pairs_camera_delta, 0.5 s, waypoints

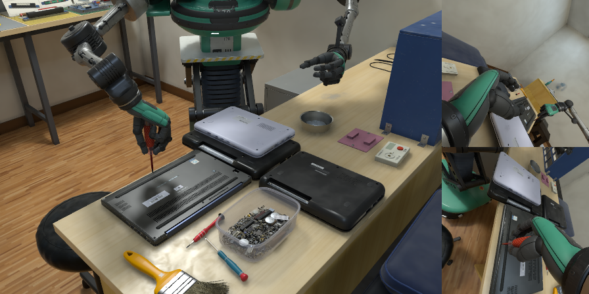R -169 4 966, -10 91 40, 91 -8 42, 10, tips 16 33 124, 24 58 125, 7 56 125, -10 43 56, -22 42 51. L 248 -215 1085, -89 27 -38, -46 -42 78, 42, tips 15 -18 124, 23 -75 126, 6 -75 125, -10 -40 66, -21 -39 60. Base. Camera 584, -2 -86 -51

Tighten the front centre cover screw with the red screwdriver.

R: position x=-2 y=+2 z=+1 rotation rx=+0.4 ry=+15.6 rz=+9.0 grip=-9 thumb thumb_x=+2 thumb_y=+16 thumb_z=-5 index index_x=-2 index_y=-10 index_z=-4 middle middle_x=+0 middle_y=-3 middle_z=-1 ring ring_x=+0 ring_y=+0 ring_z=+0 little little_x=+0 little_y=+0 little_z=+0 | L: position x=+0 y=+0 z=+0 grip=+1 thumb thumb_x=+0 thumb_y=+0 thumb_z=+0 index index_x=+0 index_y=+0 index_z=+0 middle middle_x=+0 middle_y=+0 middle_z=+0 ring ring_x=+0 ring_y=+0 ring_z=+0 little little_x=+0 little_y=+0 little_z=+0 | base forward=+0 left=+0 turn_left=+0.0
